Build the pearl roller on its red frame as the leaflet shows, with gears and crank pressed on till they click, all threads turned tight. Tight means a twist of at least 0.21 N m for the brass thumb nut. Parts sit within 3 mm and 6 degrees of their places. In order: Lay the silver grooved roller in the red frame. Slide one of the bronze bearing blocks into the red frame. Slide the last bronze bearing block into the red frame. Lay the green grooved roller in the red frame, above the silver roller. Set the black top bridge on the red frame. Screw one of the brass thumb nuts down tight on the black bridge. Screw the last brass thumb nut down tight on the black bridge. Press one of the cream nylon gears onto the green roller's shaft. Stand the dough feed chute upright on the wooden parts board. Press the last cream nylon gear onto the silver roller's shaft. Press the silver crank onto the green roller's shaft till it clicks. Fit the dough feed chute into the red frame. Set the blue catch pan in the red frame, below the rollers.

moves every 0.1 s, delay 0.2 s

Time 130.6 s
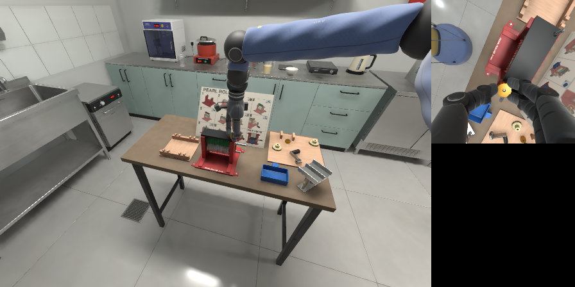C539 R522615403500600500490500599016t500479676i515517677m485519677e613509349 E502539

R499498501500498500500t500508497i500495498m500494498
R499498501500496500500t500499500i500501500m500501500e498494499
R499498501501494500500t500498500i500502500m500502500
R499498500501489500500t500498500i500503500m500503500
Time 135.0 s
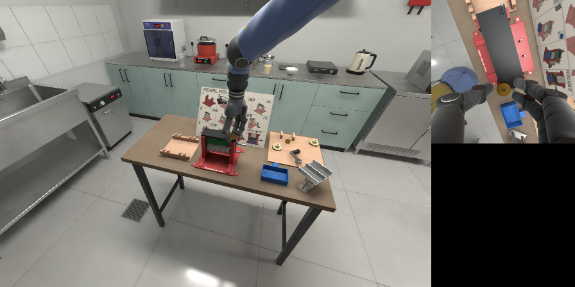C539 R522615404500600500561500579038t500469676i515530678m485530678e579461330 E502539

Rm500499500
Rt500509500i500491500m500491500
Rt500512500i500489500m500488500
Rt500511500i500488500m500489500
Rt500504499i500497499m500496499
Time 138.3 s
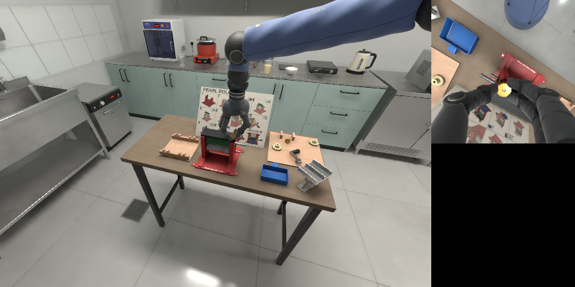C539 R522615403500600500400500498015t500480676i515516676m485519677e610497346 E502539

R496499499500547500500e504515505
R496499499500547500500e504515505
R496499499500547501500e504515505
R497499499500546501500e503514505
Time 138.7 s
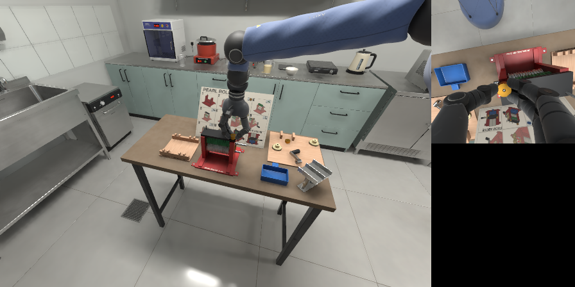C539 R522615403501600500424500565015t500480676i515516676m485519677e612503348 E502539

R497499500500546500500
R497499500500542500500
R497499500500525500500
R498499499e500501500
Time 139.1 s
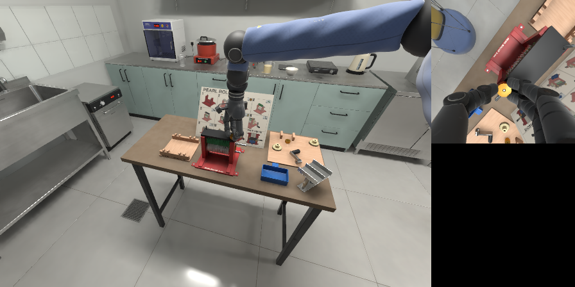C539 R522615403500600500482500598015t500480676i515517676m485519678e613508349 E502539

hold
hold
Rt500517493i500492497m500487495e500498500
R498499500500499500500t500505498i500497499m500496499e498494499
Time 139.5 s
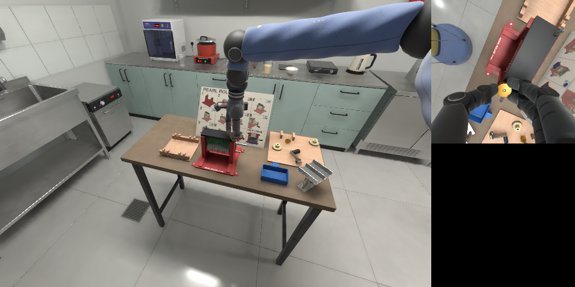C539 R522615403500600500489500599015t500480675i515517676m485519678e613508349 E502539

R498499499500497500500t500499500i500501500m500501500e499496499
R498499499500495500500t500498500i500502500m500502500e500499499
R499499499500490500500t500497500i500503500m500503500
R499499499500482500500t500496500i500505500m500505500
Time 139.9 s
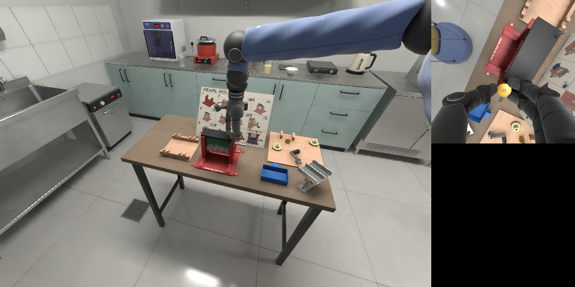C539 R522615403500600500485500599020t500477676i515519677m485521678e612505348 E502539

R499499499500469500500t500491500i500509501m500510500
R499499499500457500500i500509501m500508500e497491498
R499498499501452500500t500496501m500505500
R499498499501452500500m500501500e495488497
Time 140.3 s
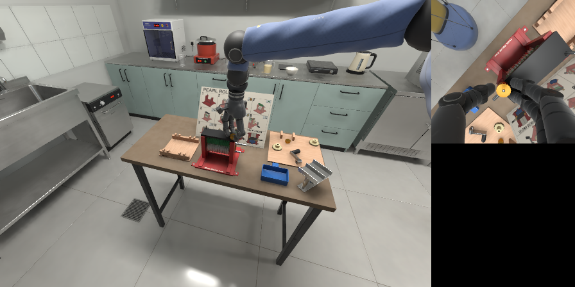C539 R522616403500600500443500582036t500469676i515526677m485529678e611503347 E502539

R499499499500451499500
R499498499500452499500
R499498499500452500500e495489496
R499498499500452500500
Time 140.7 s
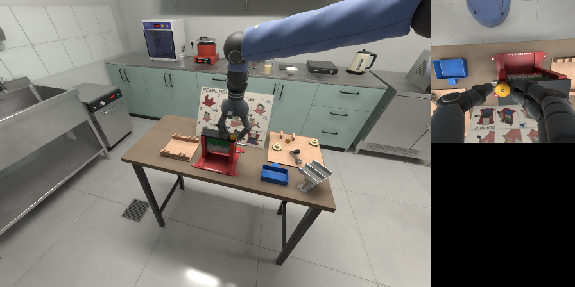C539 R522616403500600500402500522038t500469677i515529678m485530678e609497346 E502539

R499498499500451500500
R499499499500451500500e493489497
R499498500501452500500
R498498499501452500500e491487496
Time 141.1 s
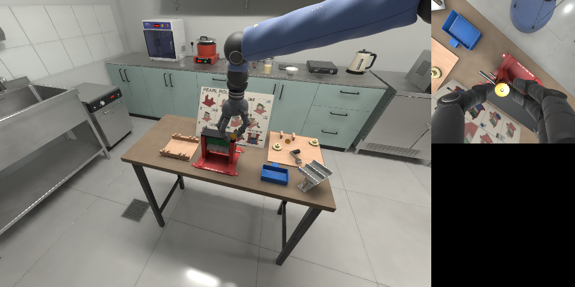C539 R522615403500600500414500449038t500469677i515529678m485530678e606491344 E502539

R499498499500452500500
R499498499500452499500e489487496
R499499499501452499500
R498498499501452500500e489487495
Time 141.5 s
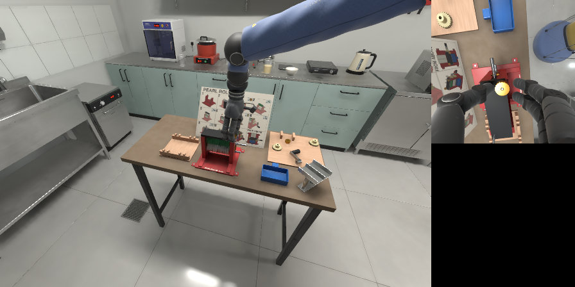C539 R522615403500600500471500404038t500469677i515529678m485530678e602484341 E502539

R499498499500451500500
R499498499500451500500
R498499499500452500500e487487496
R498499499500452500500
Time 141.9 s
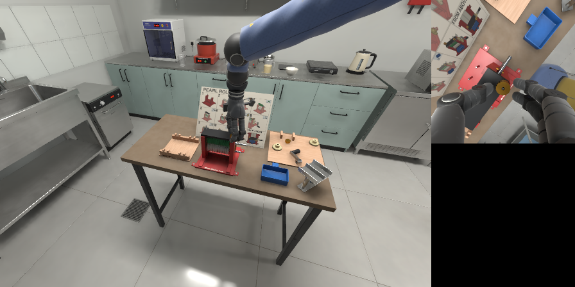C539 R522615404500600500544500410038t500469677i515529678m485530678e597478339 E502539

R498499498501450500500
R499498498501450500500e485486493
R500498498500450500500
R499498499500449500500
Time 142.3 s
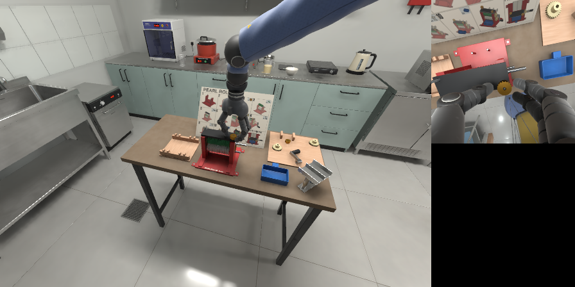C539 R521615403500600500594500465038t500469677i515529678m485530678e591471335 E502539

R499498499500449500500e481487494
R499498499501450500500
R499498499501451500500
R499498499500453499500
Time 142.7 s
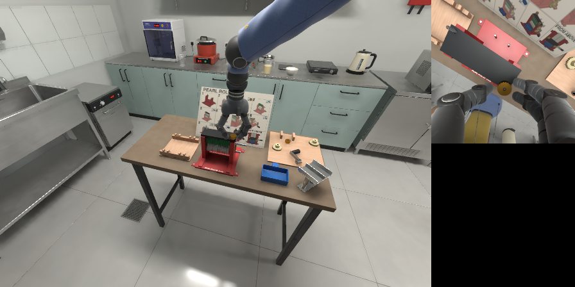C539 R522615403500600500591500541038t500469677i515529678m485530678e583464332 E502539

R499499499500466499500e490497499
R499499499500485500500
hold
hold
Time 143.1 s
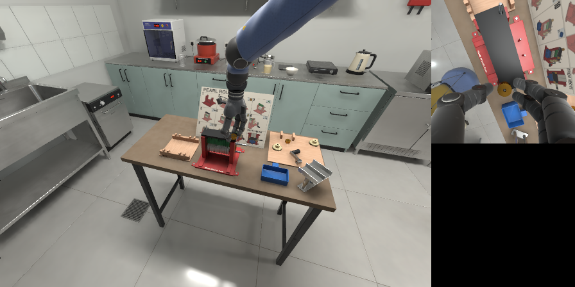C539 R522615403500600500561500580038t500469677i515529678m485530678e579461330 E502539

hold
hold
Rt500506499i500496500m500495500
Rt500513499i500489500m500488500
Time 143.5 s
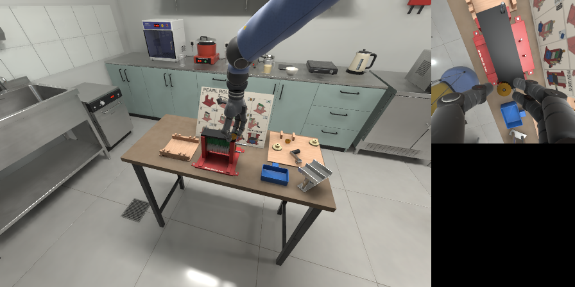C539 R522615403500600500561500579038t500469677i515529678m485530678e578461330 E502539

Rt500512500i500489500m500488500
Rt500503499i500498499m500498499
Rt500511495i500493497m500492496
Rt500521490i500486494m500484493
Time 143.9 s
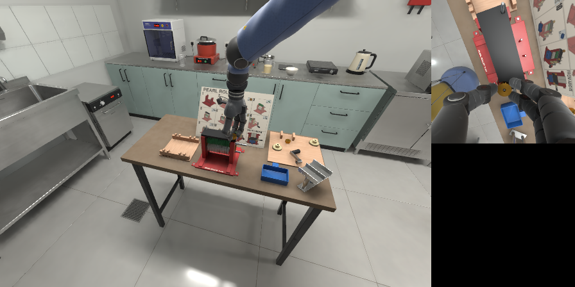C539 R522615403500600500561500579021t500478677i515520678m485522678e578461330 E502539

R499499499500502500500t500526488i500481493m500480492
R499498499500510500500i500483494e512509507
R499498499500518500500t500525488i500483493m500480493
R499499500500525500500t500519492i500486495m500485495
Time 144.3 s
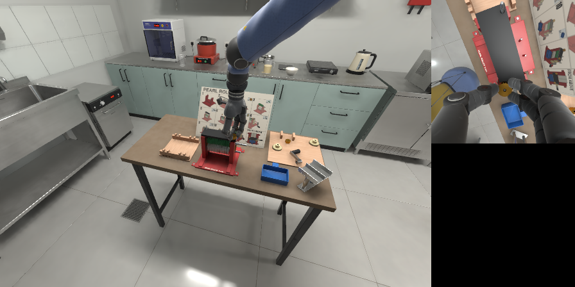C539 R522615403500600500566500575016t500481675i515519676m485520677e581462331 E502539

R499499499500531500500t500517493i500489496m500487496
R499499499500540500500t500520492i500487496m500485495
R500499499500547500500t500522490i500484494m500482494
R500499499500550500500t500525488i500482493m500480492e516517509
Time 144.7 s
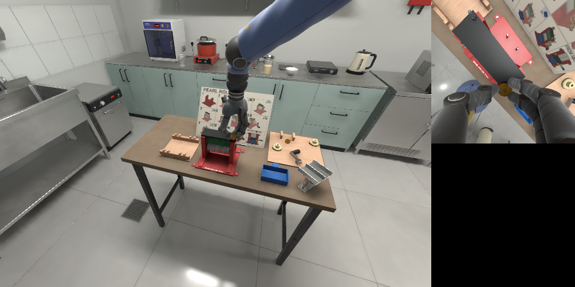C539 R521615403500600500593500536017t500480675i515519677m485520677e587467334 E502539

R500499498500549500500m500481493
R500499498500549500500
R500499498500549500500m500482493e513518509
R500499497500549500500
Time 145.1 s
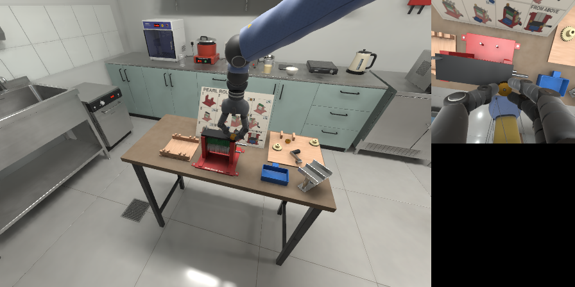C539 R522615404500600500593500462016t500480675i515518676m485519677e595474337 E502539

R499499497499549500500
R499499497499549500500e511518509
R499499496500549500500
R499499496500549500500e510517508
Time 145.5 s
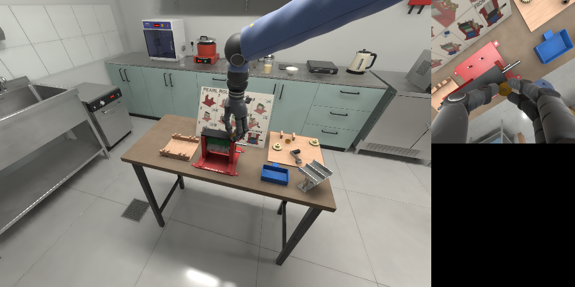C539 R522615404500600500542500409016t500480676i515518676m485519677e600481340 E502539

R499499496500549500500e509517507
R498500496500549500500e509518507
R498499496499549500500e509518507
R497499496499549501500e508517507
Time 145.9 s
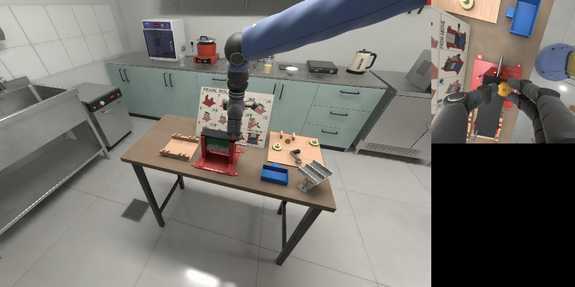C539 R522615404500600501469501405016t500480676i515518676m485519677e605487342 E502539

R497500496500549500500e508517507
R497499496500549500500e507518507
R496499497499549500500e506517507
R496499497499549500500e505516506
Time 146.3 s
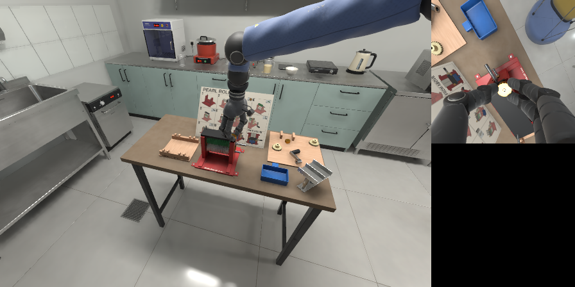C539 R522615403500600501412500452016t500480676i515517676m485519677e608494344 E502539

R496500497500548500500e505516506
R496499497500548500500e506516505
R496499498500548501500e505516505
R496500498500547501500e504515505
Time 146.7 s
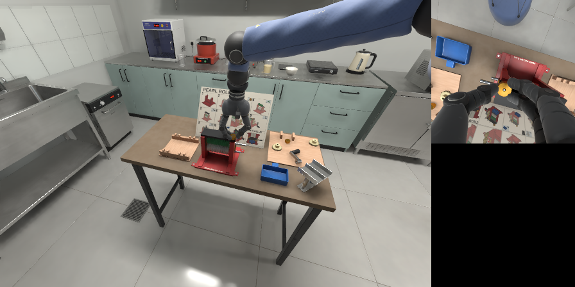C539 R522615403500600500403500525016t500480676i515518676m485519677e610500346 E502539

R496499498500547500500e503514505
R496499499500546500500e503514505
R496500499500546500500e503514505
R497500499500546501500e504514504
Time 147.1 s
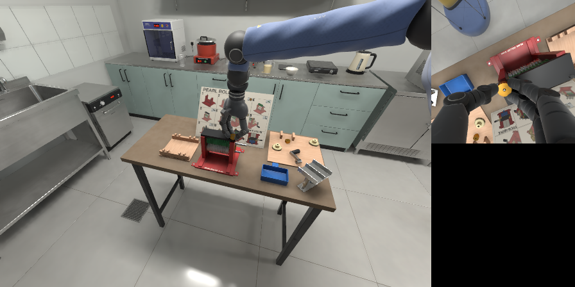C539 R522615403500600500443500582016t500480676i515518676m485519677e612505348 E502539

R497499499500534501500
R497499500500515500500
hold
hold
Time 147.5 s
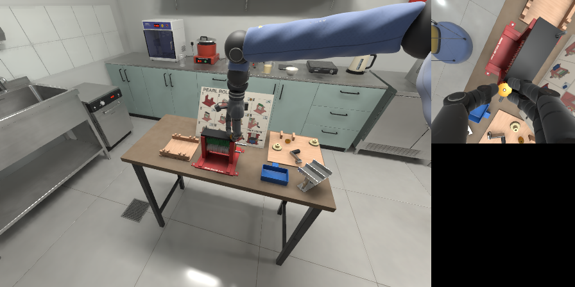C539 R522615403500600500489500599016t500480675i515518676m485519677e613508349 E502539

Rt500519492i500488496m500488496e499498500
Rt500506498i500496499m500496499e498493498
R498500499500497500500t500499500i500501500m500501500
R498500499500494500500t500498500i500502500m500502500
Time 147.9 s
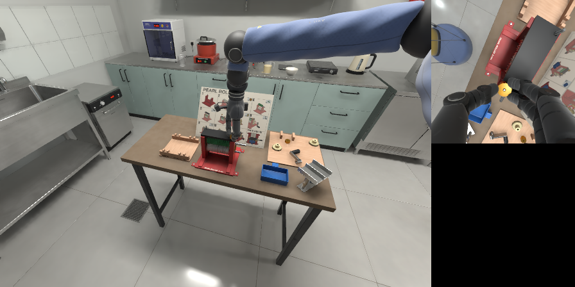C539 R522615403500600500489500599017t500479676i515518677m485519677e613506349 E502539

R498500499500489500500t500497500i500503500m500503500
R498500499500482500500t500496500i500505500m500504500
R499499499500469500500t500492500i500508501m500508500e497492498
R499498499500457500500i500508501
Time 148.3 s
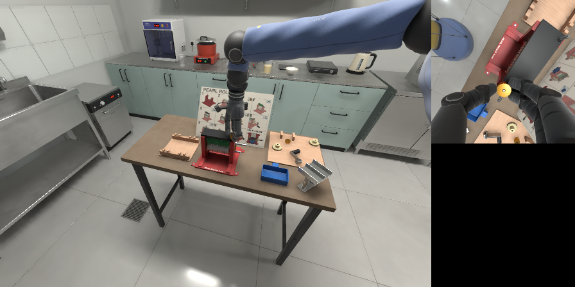C539 R522616403500600500472500596024t500475676i515521677m485523677e612505348 E502539

R498497498501452500500
R499499499501452500500e496490497
R499498499500452500500
R499498499500451499500i500501500
